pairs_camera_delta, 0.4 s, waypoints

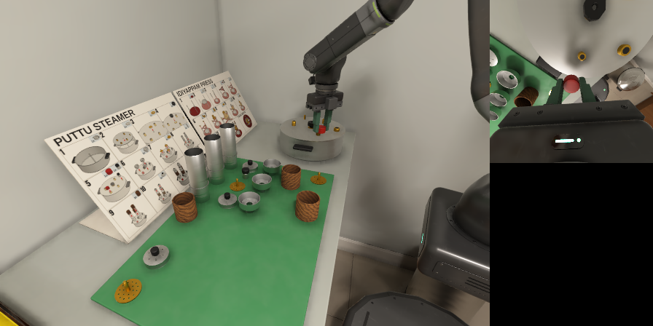R 265 -123 840, 4 86 50, 94 -21 28, 31. Base. Camera 468, -4 -86 -50

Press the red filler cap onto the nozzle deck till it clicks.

position x=+66 y=-39 z=+50 rotation rx=-1.0 ry=-30.1 rz=-17.7 grip=-31 | base forward=+0 left=+0 turn_left=+0.0
